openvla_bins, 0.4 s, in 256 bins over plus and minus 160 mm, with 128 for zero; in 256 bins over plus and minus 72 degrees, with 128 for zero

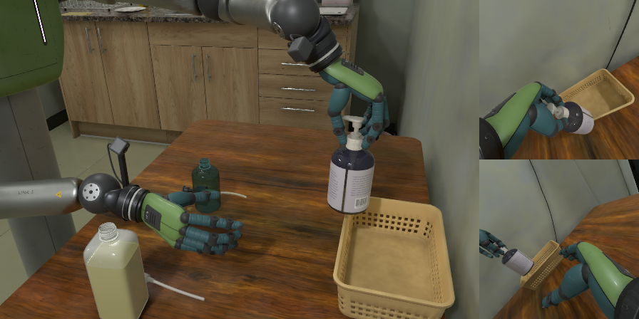R -28 90 726, 92 -1 39, 36 43 -83, 96, tips 15 -9 124, 21 101 126, 4 102 126, -13 102 122, -28 101 104. L 194 -35 702, 5 88 47, -97 -7 24, 20, tips 15 -28 124, 22 -64 126, 4 -63 125, -13 -58 122, -28 -59 109. Camera 1293, -4 -89 -46

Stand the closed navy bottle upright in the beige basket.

128 128 128 128 128 128 255 128 128 128 128 128 128 128 128 128 128 128 128 128 128 128 177 125 131 128 134 132 14 128 128 128 128 128 128 128 128 128 128 128 128 128 128 128
